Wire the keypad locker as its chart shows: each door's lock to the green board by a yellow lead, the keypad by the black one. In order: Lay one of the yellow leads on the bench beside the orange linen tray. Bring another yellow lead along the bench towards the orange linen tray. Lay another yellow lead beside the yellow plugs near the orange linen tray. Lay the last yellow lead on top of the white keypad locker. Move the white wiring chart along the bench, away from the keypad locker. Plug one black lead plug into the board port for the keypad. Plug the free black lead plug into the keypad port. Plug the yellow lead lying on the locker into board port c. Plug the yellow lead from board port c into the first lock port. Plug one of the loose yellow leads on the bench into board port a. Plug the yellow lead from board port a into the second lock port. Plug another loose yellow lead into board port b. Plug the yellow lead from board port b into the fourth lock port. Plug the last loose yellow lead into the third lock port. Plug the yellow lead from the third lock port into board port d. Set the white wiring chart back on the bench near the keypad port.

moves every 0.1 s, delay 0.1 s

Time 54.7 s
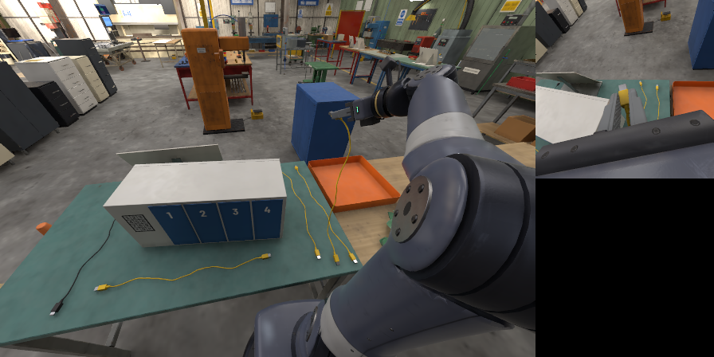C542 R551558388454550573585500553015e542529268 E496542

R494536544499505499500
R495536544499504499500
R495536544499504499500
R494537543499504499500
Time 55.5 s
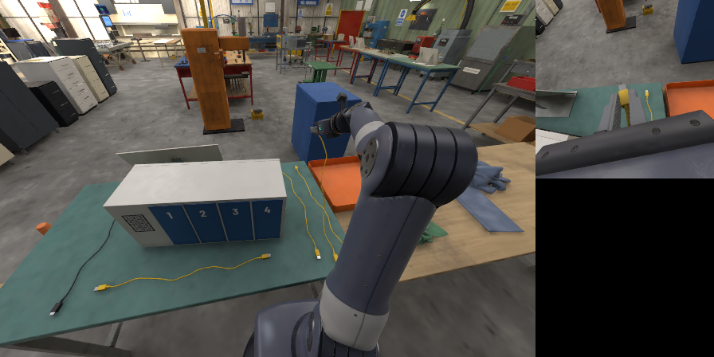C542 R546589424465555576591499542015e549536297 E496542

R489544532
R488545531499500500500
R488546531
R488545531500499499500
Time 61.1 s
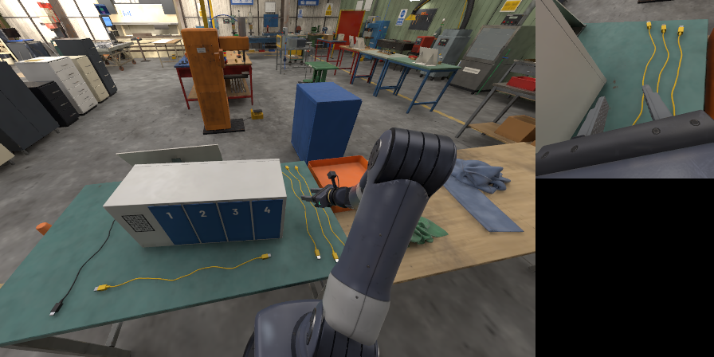C542 R544649386444558560573499569055e560544309 E496542

R481501447500485500500
R476500447499484500500
R473500447499483500500
R471500447499482501500
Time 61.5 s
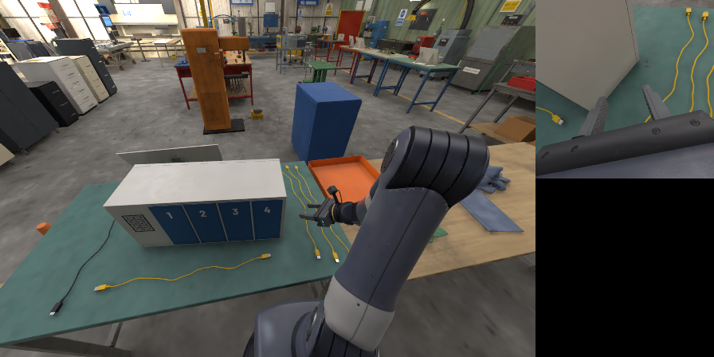C542 R537649363433558547557499582055e560540302 E496542

R471500448499482501500
R471501449499482500500
R471501450500482500500
R469500455500483500500
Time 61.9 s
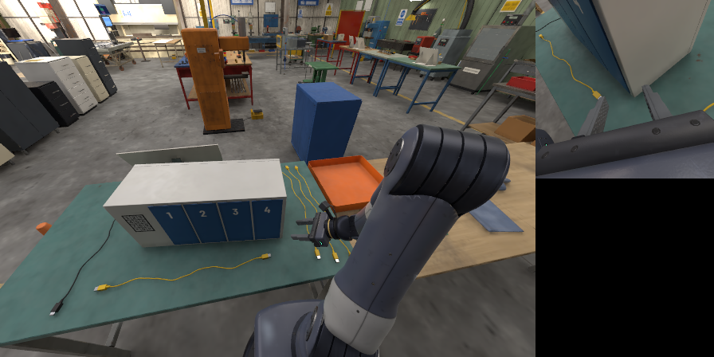C542 R525650341424558528534499594055e557537296 E496542

R465500462499486501500
R459502471499488501500
R454503479500491500500
R451503486500493500500
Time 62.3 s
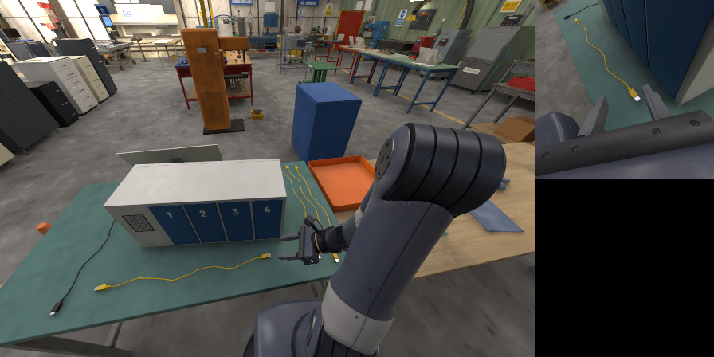C542 R510650324419558511514500599055e551535295 E496542

R449503490500495500500
R447504493500496500500
R446504493500496500500
R447504494500496501500
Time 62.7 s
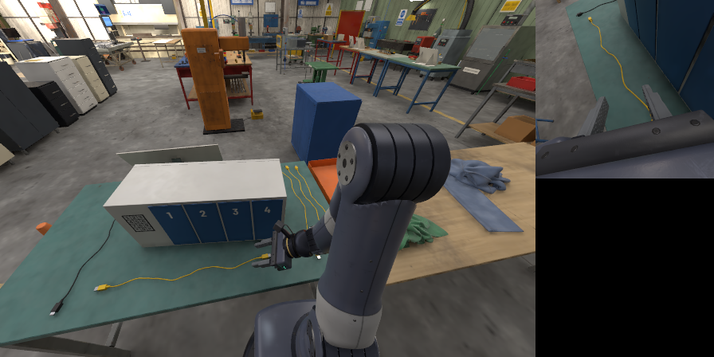C542 R488652318419558504505499600055e538535296 E496542

R446504494500497501500
R446504494500497500500
R446504493500496500500
R446504494500496501500
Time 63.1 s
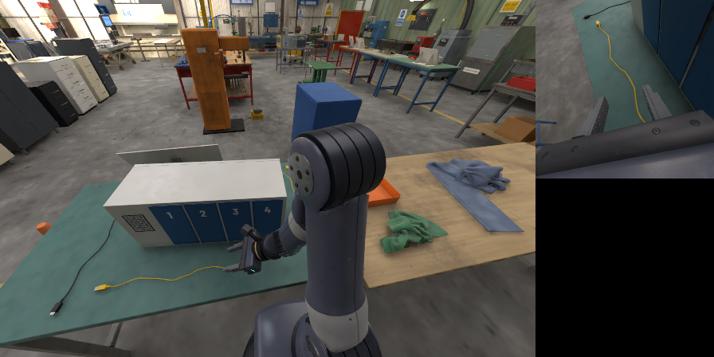C542 R465654314419558500499500600055e523537297 E496542

R445504494500496501500
R445503493500497500500
R444503493500497500500
R445503493500496501500
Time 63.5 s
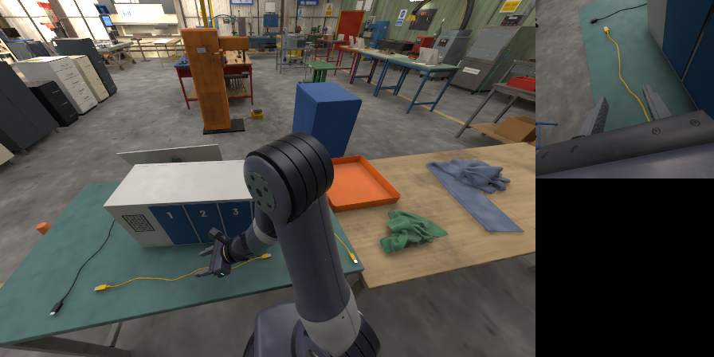C542 R442656310419558495494500600055e508541295 E496542

R446504494500496501500
R446503494500496500500
R445503493500496500500
R446503493500497500500
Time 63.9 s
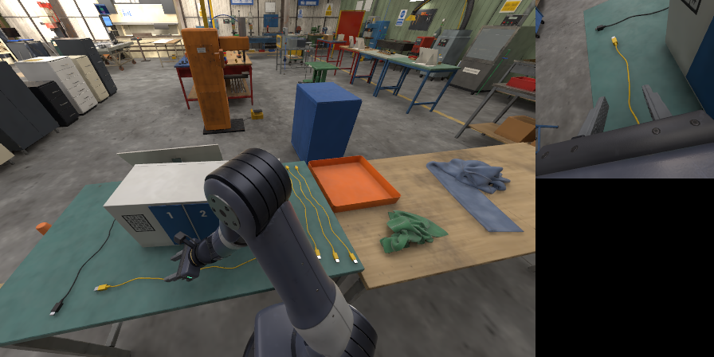C542 R418657306419558490487500599055e496547293 E496542

R445504494500497500500
R446504494500496501500
R445503494500496501500
R446503494500496500500
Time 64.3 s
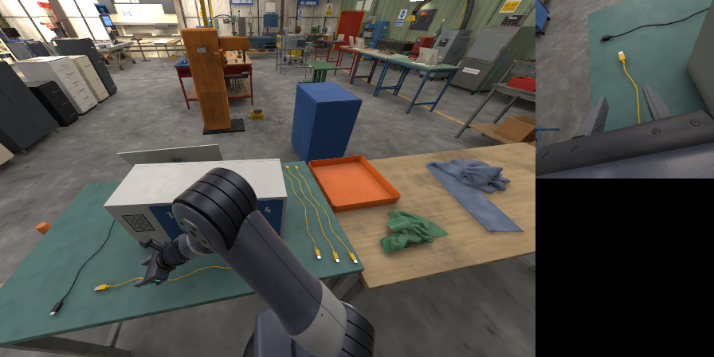C542 R395659302420558485482500598055e484555291 E496542

R447504494500497500500
R451508495500498501500
R459512495500498501500
R468515496500498500500
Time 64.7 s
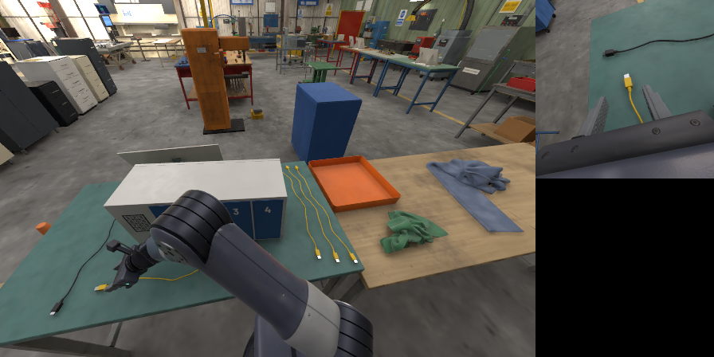C542 R372662299421558481477500597055e473566290 E496542

R477515497
R486513499
R494510500500500501500
R498506500
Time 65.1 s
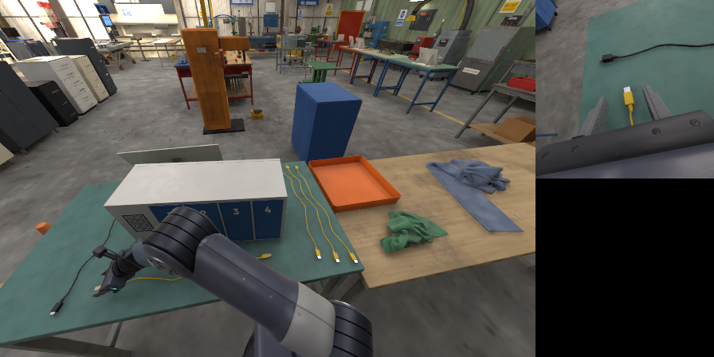C542 R361668297421558479475500597055e466576290 E496542

R500503500
hold
hold
hold
hold
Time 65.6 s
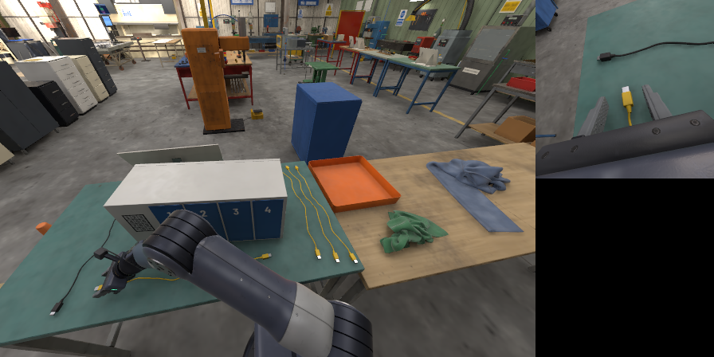C542 R361670297421558479475500597055e465577290 E496542

hold
R502499500
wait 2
R501499500
hold
R500500500500500500478
R499502499500501500500
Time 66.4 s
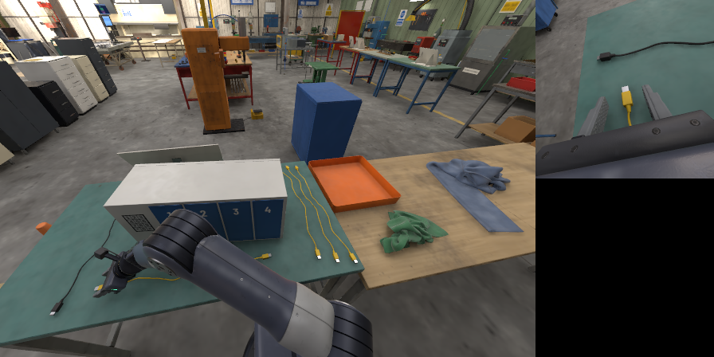C542 R361670297421558479475500597055e465577290 E496542

R498503499
R497504498
R498504499500501501500
R499505499
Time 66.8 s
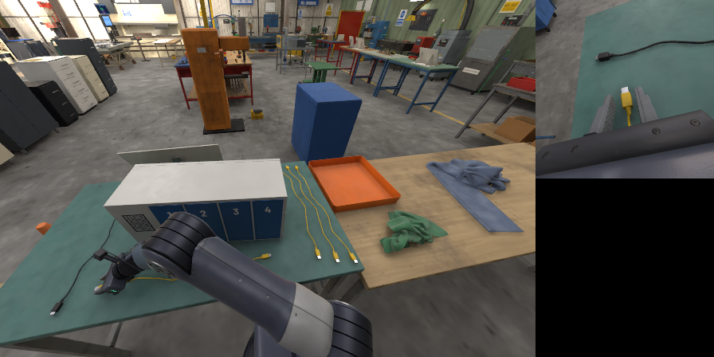C542 R359672297421558480476500597033e464579290 E496542

R500504499
R500504500
R501505500
R501505500
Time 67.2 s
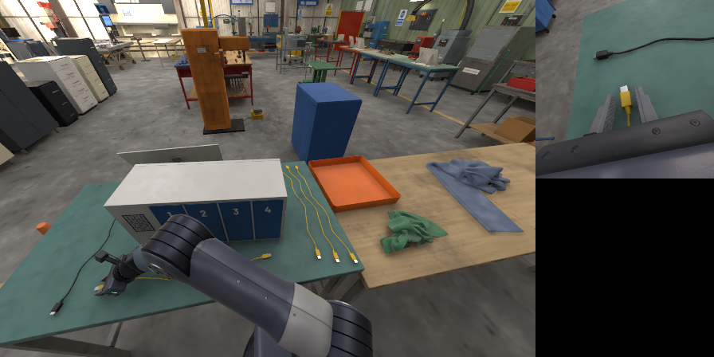C542 R359674297420557481476500597033e463581290 E496542

R501505500
R501505500
R501499500
hold
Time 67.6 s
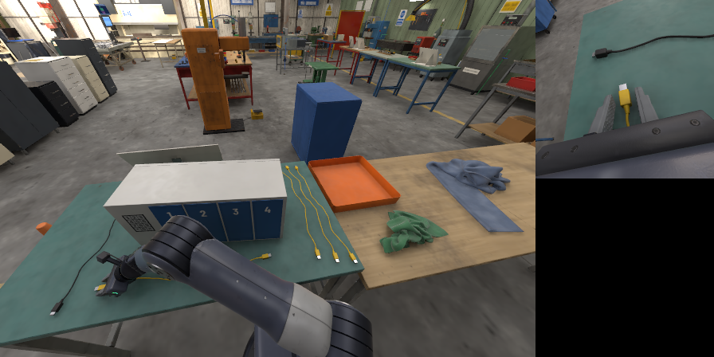C542 R359675297420557480476500597033e462582290 E496542

hold
hold
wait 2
R501499499500500500467
hold
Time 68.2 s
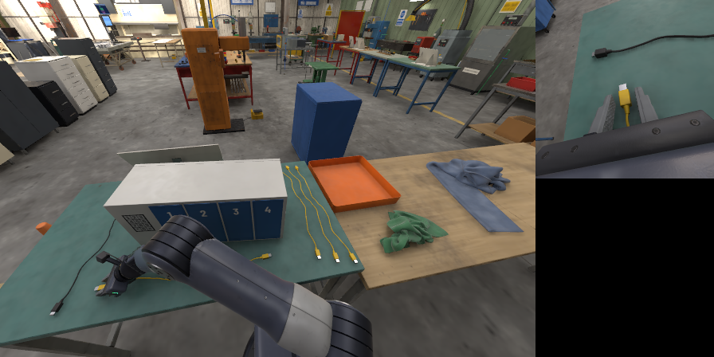C542 R359675297420557481476500597033e462582290 E496542

hold
hold
hold
hold
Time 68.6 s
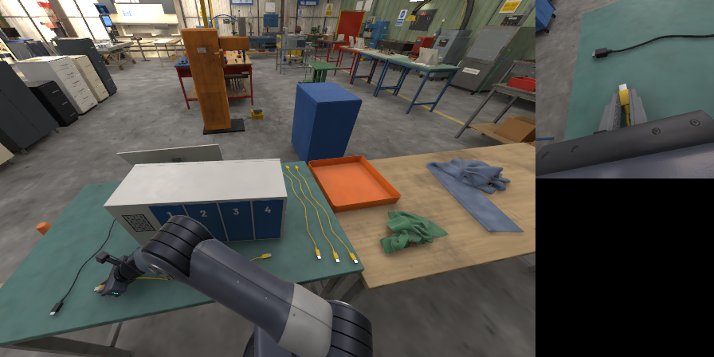C542 R359675296420557480476500597015e462582290 E496542

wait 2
R501494500
R503488500
R505479501
R508470501
R513461502500501500500
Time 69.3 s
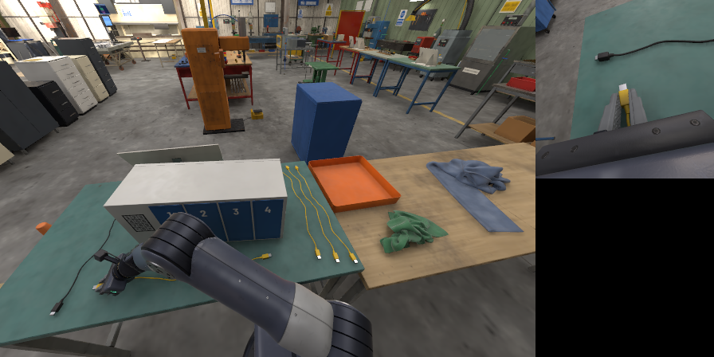C542 R360671297420557481476500597015e464578289 E496542

R519455502500502499500
R524452503500503499500
R527452504500503500500
R530454505500504500500
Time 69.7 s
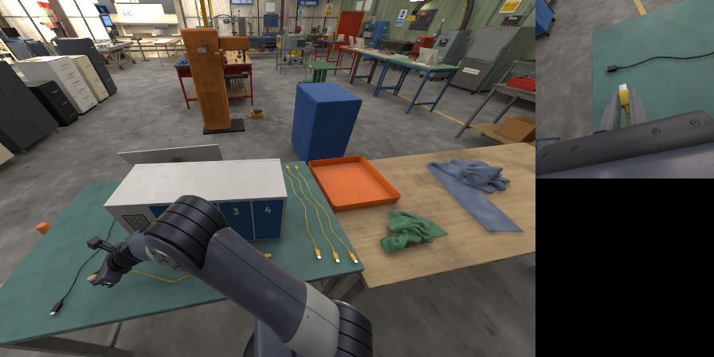C542 R367652298420558483479500598015e474563287 E496542

R531455506500504500500
R532455507500504500500
R533455508500504500500
R534455509500503501500
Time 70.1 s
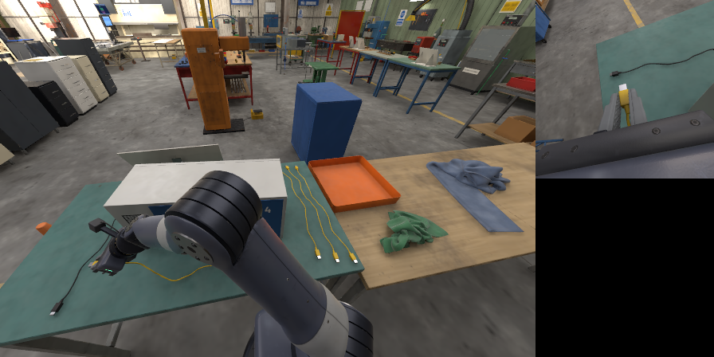C542 R380633301419557488485500599015e490547284 E496542

R534457509500503502500
R534457510500503502500
R534458511500502503500
R534457511500502503500
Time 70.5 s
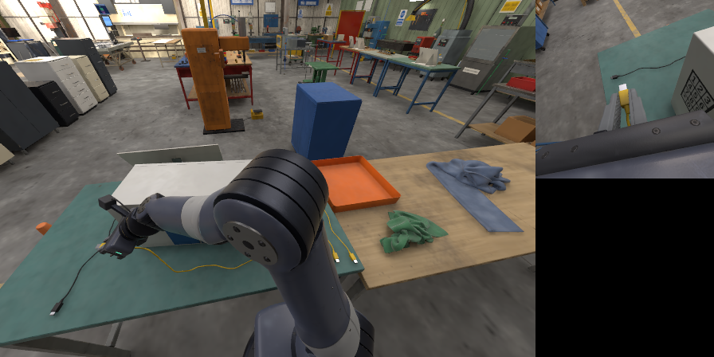C542 R394614306417555492490500600015e508537279 E496542

R535456512500502503500
R535457511500502503500
R535457512500502503500
R535459511500503503500
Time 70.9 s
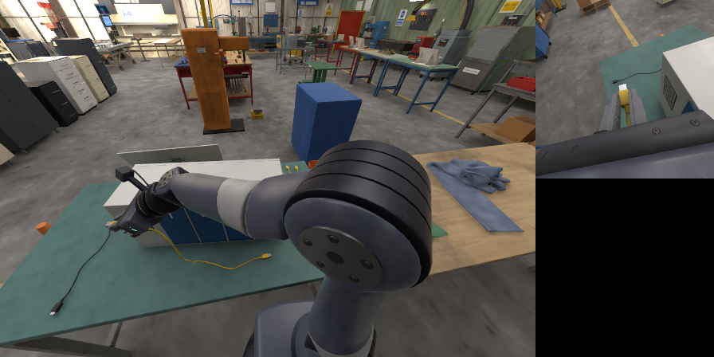C542 R409595311414551494493500600015e524531273 E496542

R536460511500503503500
R539461511500503503500
R541464512500503504500
R543466511500503506500
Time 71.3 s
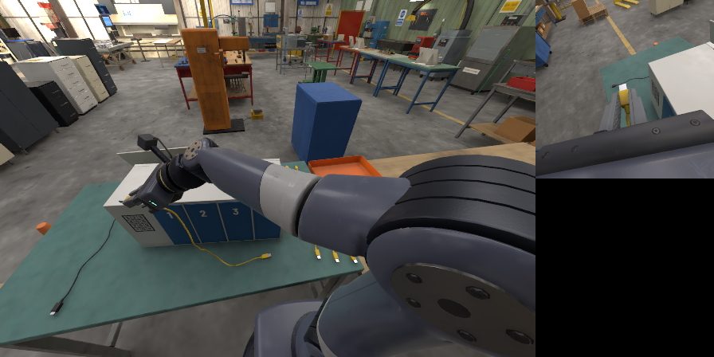C542 R424578317412547498497500600015e538529265 E496542

R545468511500502507500
R546470510500502506500
R546470510501503507500
R546470510501503507500
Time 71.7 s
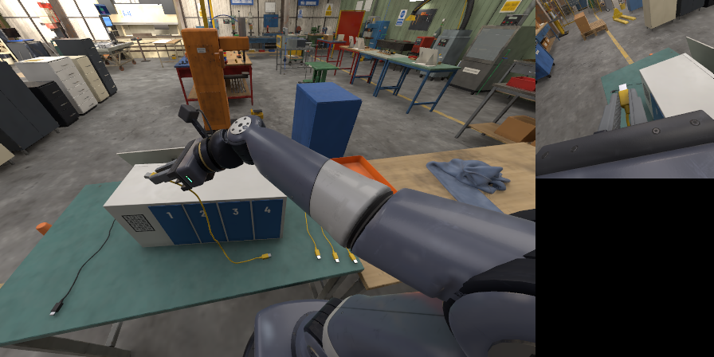C542 R443564322408539501501500600015e547530254 E496542

R546471511500503507500
R546470511500503507500
R547470511501503508500
R547469511501503508500
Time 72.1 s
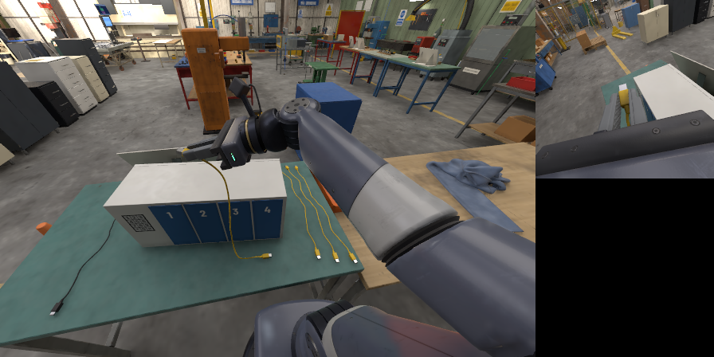C542 R463551327404529506506500600015e547531244 E496542

R545468511501503508500
R540466509501504508500
R535462508502504509500
R527456507503504510500
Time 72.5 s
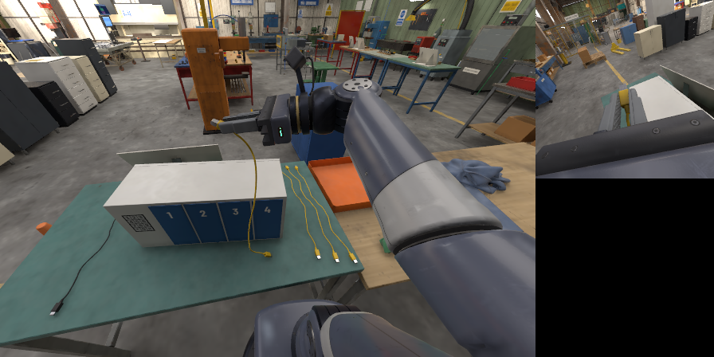C542 R482538331402518511511500599015e540532241 E496542

R520452506503505511500
R512446504504505512500
R507443502504505512500
R504442502504506513500
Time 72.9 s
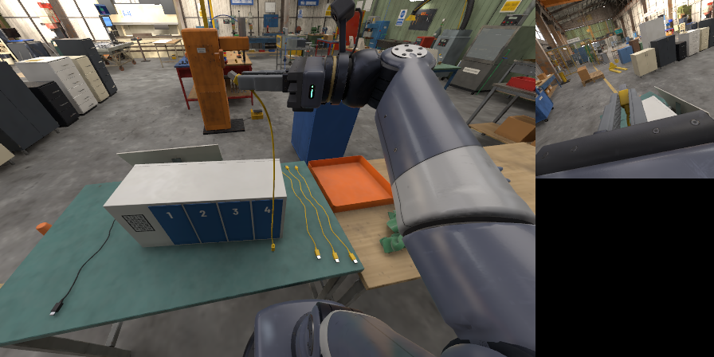C542 R491517334402502518518498598015e537532241 E496542

R504441502504506513500
R504440501504506513500
R505441502504506514500
R504441501505506514500
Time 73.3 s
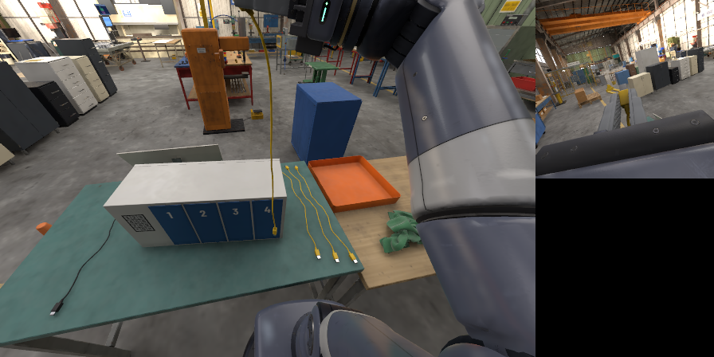C542 R492492334405484526527497596015e537532241 E496542

R505440502505506513500
R505441502504506513500
R505445503504505513500
R505452504504505512500
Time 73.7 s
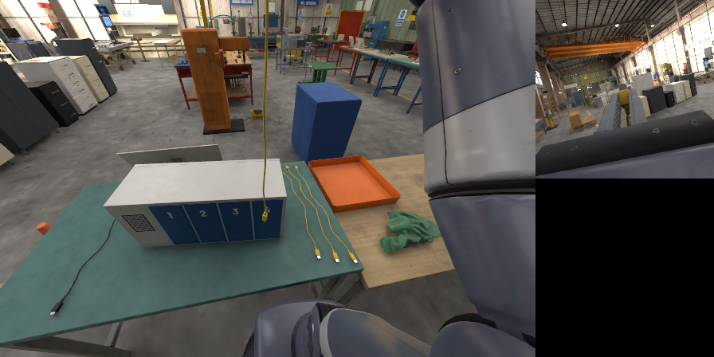C542 R494467334412465532535497594015e538531244 E496542

R506461507503505510500
R505472512502505508500
R504483516502505506500
R504492519502505504500
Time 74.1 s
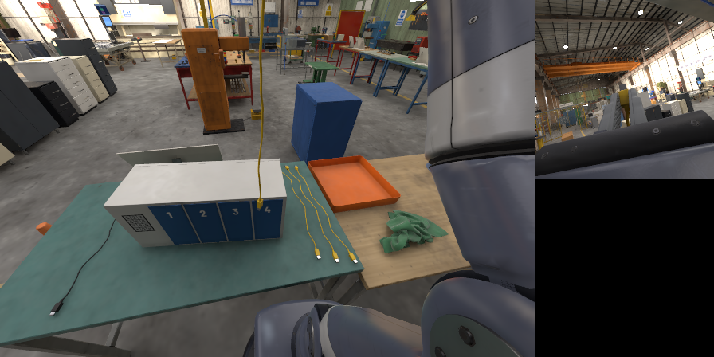C542 R496450337420451536542499591015e539530249 E496542

R504497520501504502500
R503500521501504501500
R503500520501504501500
R503500520501504502500
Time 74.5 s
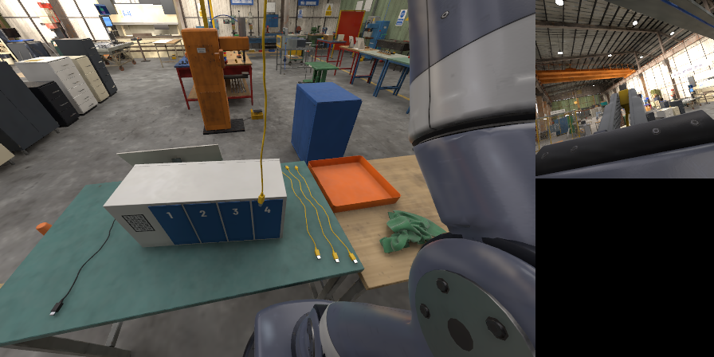C542 R497448345425448540548499588015e540529255 E496542

R503500520501504502500
R503500520500504501500
R503500519500504501500
R502502519500504501500
